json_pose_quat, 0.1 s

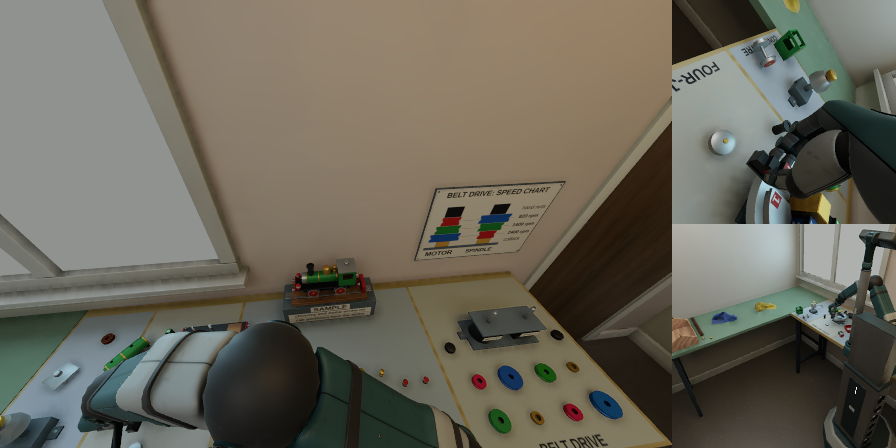R 178 627 94, 20 -4 -98, -9 99 -6, 9, tips 15 35 124, 23 59 125, 6 59 125. Base. Camera 27 171 744, 80 -2 -61, -3 -100 0
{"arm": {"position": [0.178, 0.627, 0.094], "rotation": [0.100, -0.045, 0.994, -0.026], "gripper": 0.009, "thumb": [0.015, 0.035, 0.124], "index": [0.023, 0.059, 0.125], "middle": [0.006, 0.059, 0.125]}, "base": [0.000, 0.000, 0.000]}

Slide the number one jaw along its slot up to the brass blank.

{"arm": {"position": [0.180, 0.627, 0.087], "rotation": [0.099, -0.046, 0.994, -0.032], "gripper": 0.000, "thumb": [0.017, 0.054, 0.117], "index": [0.021, 0.048, 0.121], "middle": [0.006, 0.050, 0.120]}}
